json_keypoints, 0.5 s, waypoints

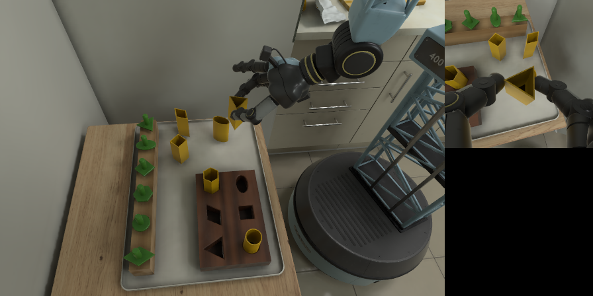R 593 -191 199, 61 -41 -68, -53 -85 4, 36, tips 0 -31 176, 30 105 172, 0 28 178, -30 105 172. Camera 844 246 709, -25 -53 -81, -92 40 2
{"arm": {"points": [520.4, -141.7, 279.9, 608.4, -167.4, 197.6, 578.5, -214.8, 199.5], "thumb": [0.0, -31.1, 175.8], "index": [30.3, 104.8, 172.0], "middle": [0.0, 28.2, 177.9], "ring": [-30.3, 104.8, 172.0]}}

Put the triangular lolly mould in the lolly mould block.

{"arm": {"points": [577.3, -68.8, 308.0, 666.7, -76.0, 225.7, 655.4, -115.4, 227.1], "thumb": [0.0, -25.8, 174.5], "index": [30.3, 97.3, 174.9], "middle": [0.0, 20.1, 175.8], "ring": [-30.3, 102.7, 172.7]}}
